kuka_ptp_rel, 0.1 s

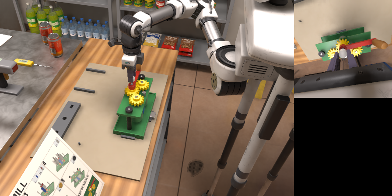R joints 71 108 -74 125 -66 92 57, 606 -25 223, 0 0 -100, -1 -100 0, 25. Torso joints 679. Base. Camera 372 836 938, 14 -72 -68, -98 -22 3

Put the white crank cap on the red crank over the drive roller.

GRIP(0.0)
